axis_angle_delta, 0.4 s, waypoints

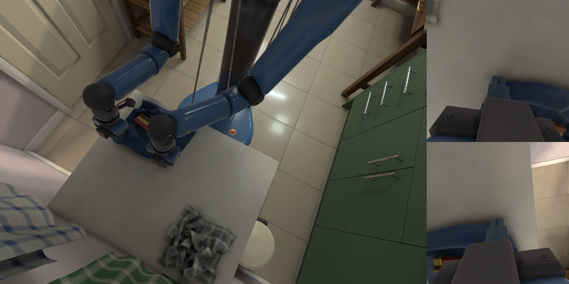R 538 -221 816, 24 0 -97, 0 -100 0, 2. L 538 -26 817, 24 1 -97, 0 -100 -1, 2. Base. Camera 605 140 1521, -30 -6 -95, -45 89 8

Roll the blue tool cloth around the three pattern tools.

right position: 5.6 0.1 -0.5; rotation: 0.04 -0.99 0.10 4.3; gripper: 0.0
left position: 5.4 0.0 -0.5; rotation: -0.09 -1.00 -0.02 3.9; gripper: 0.0
base: 0.1 0.0 0.0
